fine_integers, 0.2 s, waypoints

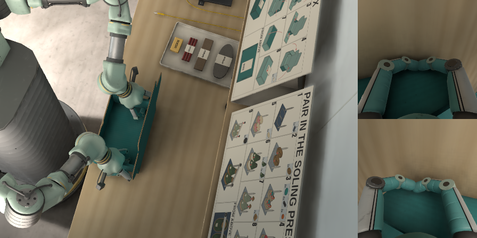R 554 -69 8, 41 1 -91, -82 44 -36, 8, tips 0 -12 129, -1 -1 130, -19 10 130. L 530 191 5, 41 14 -90, 70 59 41, 4, tips 0 8 133, 3 -1 134, -17 -8 128. Base. Camera 804 -391 1593, -8 34 -94, 94 33 4
55445,-6865,836,-14646,23407,-2985,780,0,-1225,12880,-85,-145,12953,-1918,1029,12957,53043,19082,526,12175,25146,4490,390,0,758,13325,343,-98,13399,-1673,-837,12831,0,0,0

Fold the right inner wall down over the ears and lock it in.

55555,-7029,531,-14654,23253,-2722,1698,0,-1730,13131,-192,164,12951,-2366,1383,13205,53119,18959,-238,12133,25055,4494,752,0,-863,11993,-2007,1151,11073,-404,-224,12039,-1,13,6
